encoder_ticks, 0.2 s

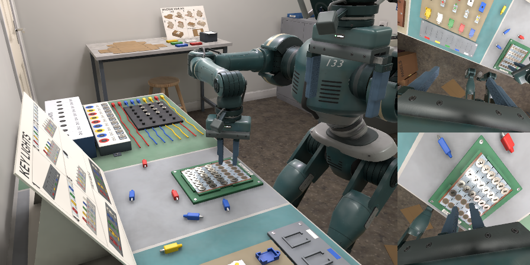R joints 94 10 -88 84 -87 93 27, 460 19 56, 1 -1 -100, 73 -68 1, 26. L joints 144 44 -121 75 -57 108 -154, 456 323 308, 0 0 -100, 0 -100 0, 110. Torso joints 251. Base. Camera 950 663 501, -48 -77 -41, -84 54 -3
3117,2161,1045,3004,1059,3107,2356,26,3688,2548,666,2905,1403,3282,298,110,251,0,0,2048

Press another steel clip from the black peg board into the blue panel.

3125,2274,1055,3102,1070,3121,2388,26,3688,2548,666,2906,1403,3281,298,110,251,0,0,2048
